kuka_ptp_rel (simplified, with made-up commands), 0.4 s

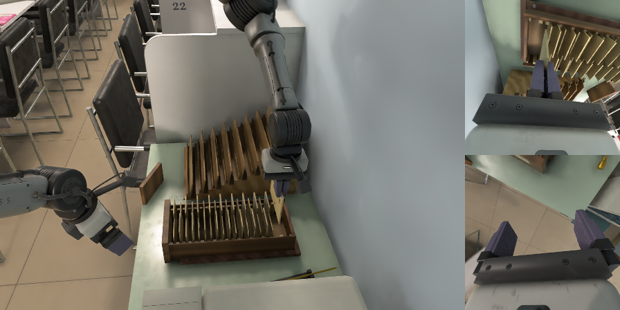R joints 56 17 -126 100 30 -39 30, 276 11 197, 2 39 -92, 100 -5 0, 94. L joints 32 49 -69 81 57 -60 -6, 432 370 191, -1 -1 -100, -63 -78 1, 3. Torso joints 682. Base. Camera 800 -163 780, -56 56 -61, 70 71 1

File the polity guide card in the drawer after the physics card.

L: PTP_REL {A1 -0.39, A2 -1.94, A3 -0.12, A4 -3.70, A5 -0.04, A6 1.61, A7 -1.54}
L: GRIP(0.0)
